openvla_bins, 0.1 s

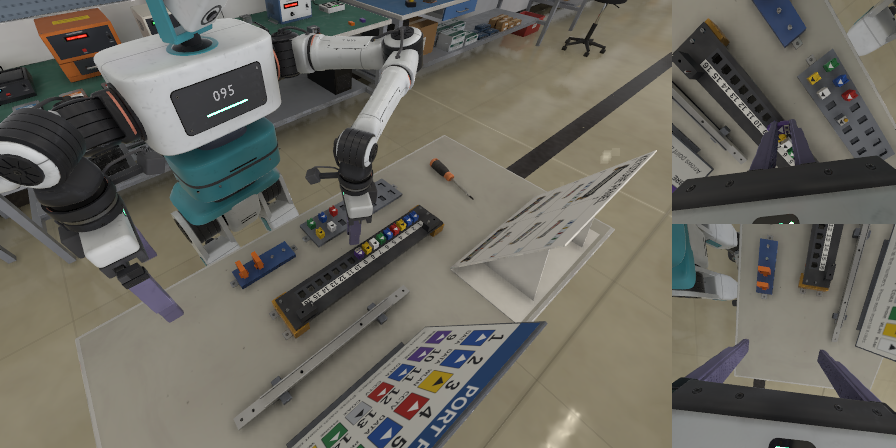R -291 94 492, 1 65 76, 61 60 -52, 128. L 42 28 741, 2 64 77, -15 -76 63, 21. Base. Camera 679, -1 -65 -76

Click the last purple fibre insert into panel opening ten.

128 128 128 128 128 128 255 127 135 124 128 111 108 0 128 128 128
